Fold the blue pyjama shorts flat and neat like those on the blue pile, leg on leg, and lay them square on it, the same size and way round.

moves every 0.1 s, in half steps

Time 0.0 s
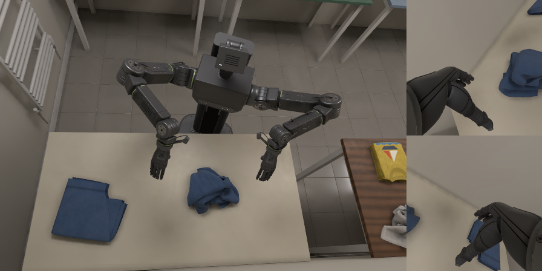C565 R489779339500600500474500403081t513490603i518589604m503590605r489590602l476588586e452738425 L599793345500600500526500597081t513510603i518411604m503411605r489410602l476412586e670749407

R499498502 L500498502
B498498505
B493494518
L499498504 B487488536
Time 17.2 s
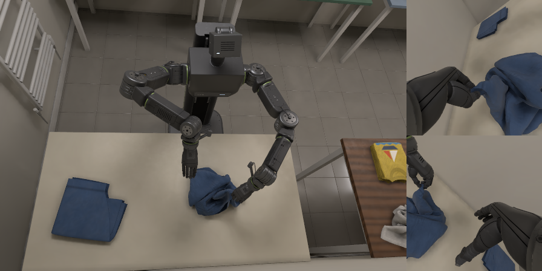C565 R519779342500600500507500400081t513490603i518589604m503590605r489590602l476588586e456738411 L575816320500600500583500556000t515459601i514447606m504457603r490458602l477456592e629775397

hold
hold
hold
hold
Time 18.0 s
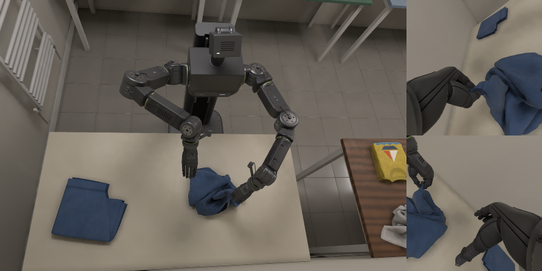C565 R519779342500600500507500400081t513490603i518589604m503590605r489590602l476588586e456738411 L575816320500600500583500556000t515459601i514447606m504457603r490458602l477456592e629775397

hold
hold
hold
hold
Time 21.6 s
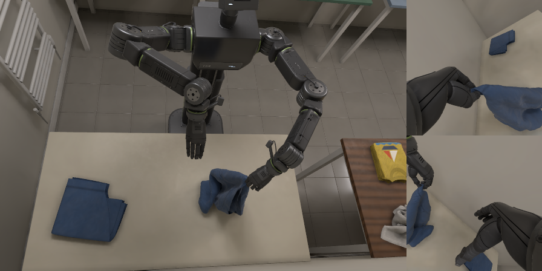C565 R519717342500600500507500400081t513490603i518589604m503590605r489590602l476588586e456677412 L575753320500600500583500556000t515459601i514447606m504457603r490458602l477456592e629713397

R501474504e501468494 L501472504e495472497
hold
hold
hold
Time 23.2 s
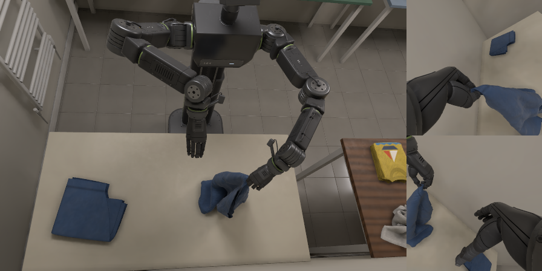C565 R519714342500600500507500400081t513490603i518589604m503590605r489590602l476588586e456672411 L575751320500600500583500556000t515459601i514447606m504457603r490458602l477456592e629709397

hold
hold
hold
hold
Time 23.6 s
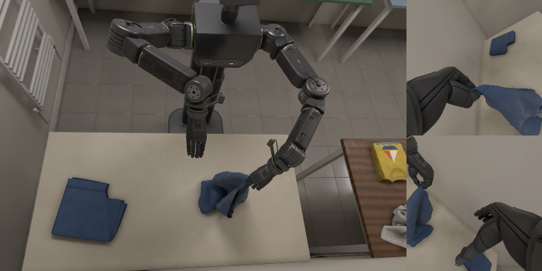C565 R519714342500600500507500400081t513490603i518589604m503590605r489590602l476588586e456672411 L575751320500600500583500556000t515459601i514447606m504457603r490458602l477456592e629709397

L501512504500498500500
L503528505500496500500
L506544507500494500500
L508550508500492500500
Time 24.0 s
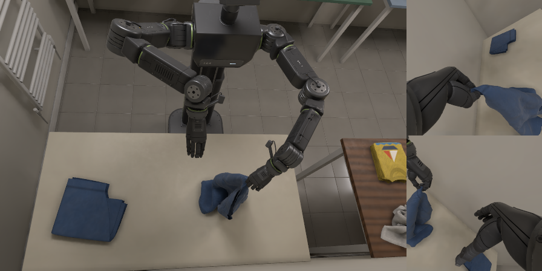C565 R519714342500600500507500400081t513490603i518589604m503590605r489590602l476588586e456672411 L575754320500600500582500557000t515459601i514447606m504457603r490458602l477456592e630711398

L511556510500492500500
L515558511500492502500
L519560512499492502500e514524509
L524560513498490500500
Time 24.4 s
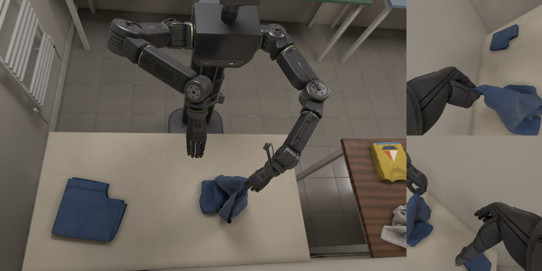C565 R519714342500600500507500400081t513490603i518589604m503590605r489590602l476588586e456672411 L577764321500600500579500561000t515459601i514447606m504457603r490458602l477456592e633716399

L528560514500488500500
L535558516500486500500
L545556518500486500500
L556554519500484500500
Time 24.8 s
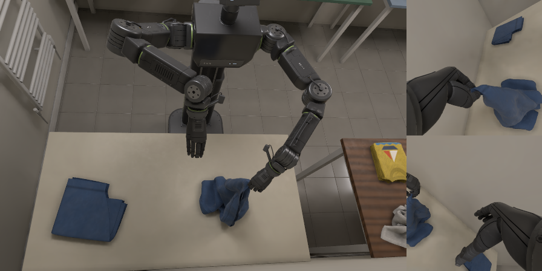C565 R519714342500600500507500400081t513490603i518589604m503590605r489590602l476588586e456673411 L584776323500600500574500567000t515459601i514447606m504457603r490458602l477456592e638719401

L567552521500484500500
L576552523500484500500
L580552526500484500500
R499498502 L583552527500482500500e543516535
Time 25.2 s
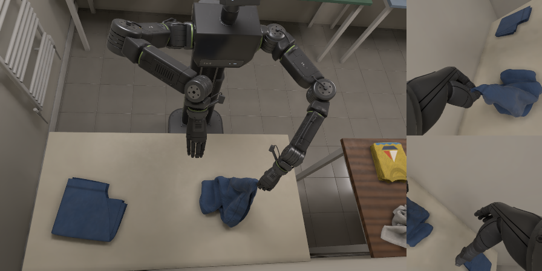C565 R519714342500600500507500400081t513490603i518589604m503590605r489590602l476588586e456673411 L596785327500600500567500574000t516459601i514447606m504457603r490458602l477456592e645722406

L581554528500482500500e539514534
L576554527500482500500
L570556526500484500500
L566560525500486500500
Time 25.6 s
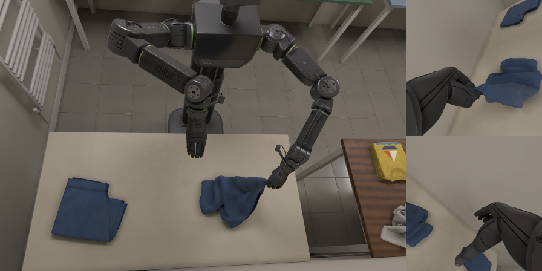C565 R519714342500600500507500400081t513490603i518589604m503590605r489590602l476588586e456673411 L607793330499600500561501579000t516459601i514447606m504457603r490458602l477456592e652725412

L564560526500486498500
L561560524501488498500
L560558525500488500500
L555558524500488500500
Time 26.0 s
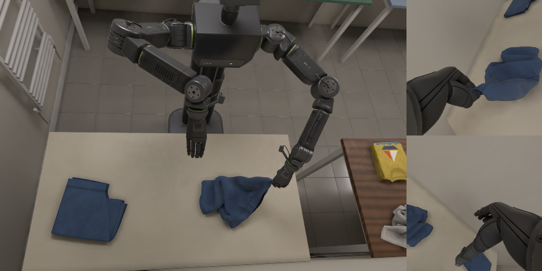C565 R519714342500600500507500400081t513490603i518589604m503590605r489590602l476588586e456673411 L619804334500600500554500584000t516459601i514447606m504457603r490458602l477456592e655729417

L551556525500488500500
L548554521500488498500
L546552520500490498500e502522510
L540548519500490500500e500522508
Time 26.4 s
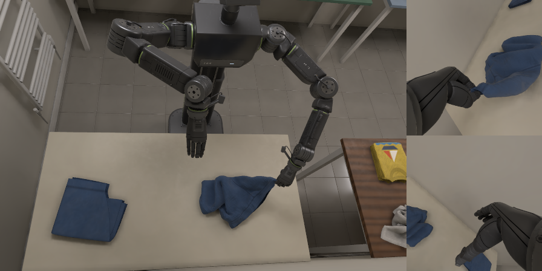C565 R519714342500600500507500400081t513490603i518589604m503590605r489590602l476588586e456673411 L627814338500600500549500587000t516459601i514447606m504457603r490458602l477456592e657734420

L536546520500492500500e500522508
L533542519500492500500
L531538517500492500500
L526532514
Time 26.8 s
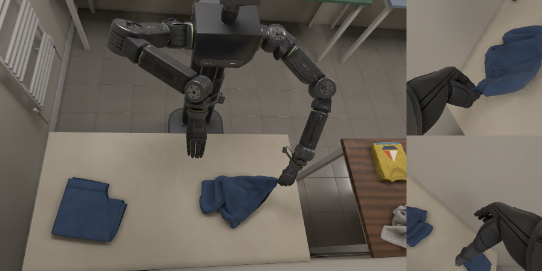C565 R519714342500600500507500400081t513490603i518589604m503590605r489590602l476588586e456673411 L632820340500600500545500589000t516459601i514447606m504457603r490458602l477456592e658737422

L517522510500496498500
hold
hold
hold
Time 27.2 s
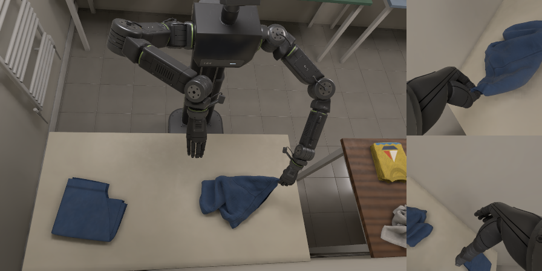C565 R519714342500600500507500400081t513490603i518589604m503590605r489590602l476588586e456673411 L635823341500600500543500590000t516459601i514447606m504457603r490458602l477456592e658739423

hold
hold
hold
L496496501
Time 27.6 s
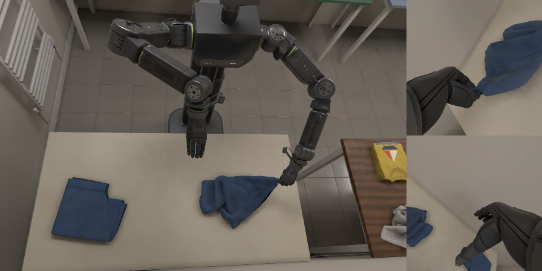C565 R519714342500600500507500400081t513490603i518589604m503590605r489590602l476588586e456673411 L635823341500600500543500590000t516459601i514447606m504457603r490458602l477456592e658739422

hold
hold
L497496503
hold
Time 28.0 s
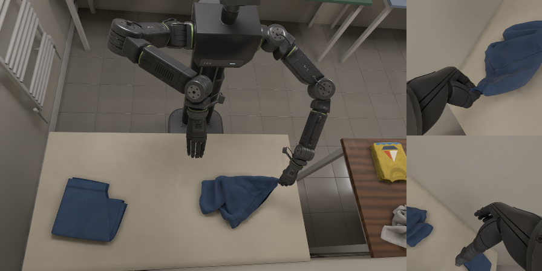C565 R519714342500600500507500400081t513490603i518589604m503590605r489590602l476588586e456673411 L634823341500600500543500590000t516459601i514447606m504457603r490458602l477456592e657739422

hold
hold
hold
L497498503
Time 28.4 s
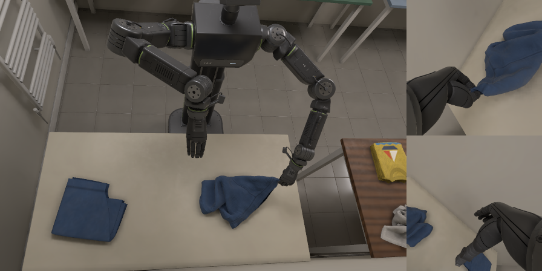C565 R519714342500600500507500400081t513490603i518589604m503590605r489590602l476588586e456673411 L634823341500600500543500590000t516459601i514447606m504457603r490458602l477456592e658739422

L495498505 B501501500
L491498506 B502503500
L488498509 B504505500
L486498512500500502500 B505506500
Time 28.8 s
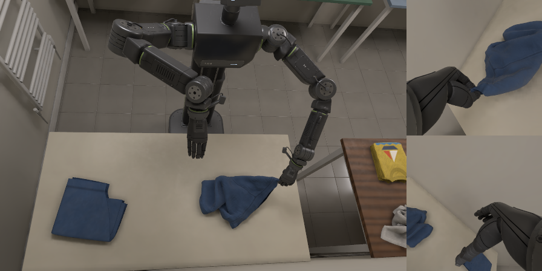C565 R520714342500600500507500400081t513490603i518589604m503590605r489590602l476588586e457673411 L634823341501600500544500590000t516459601i514447606m504457603r490458602l477456592e659738422

L483498514 B506507500
L479498515 B506508500
R499498504 L474498519 B507510500
L470498522 B508511500
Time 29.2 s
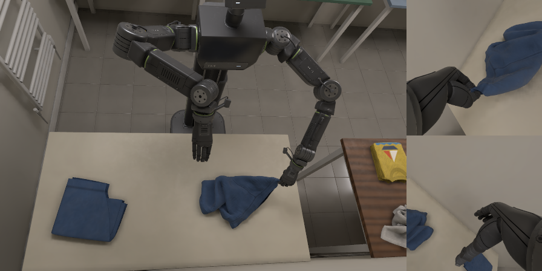C565 R524714339500600500507500400081t513490603i518589604m503590605r489590602l476588586e460673408 L635823340500600500543500590000t516459601i514447606m504457603r490458602l477456592e663737419

L469498524 B509512500
L469498524e501484494 B509512500
L465498525 B510512500
L463498525 B510513500
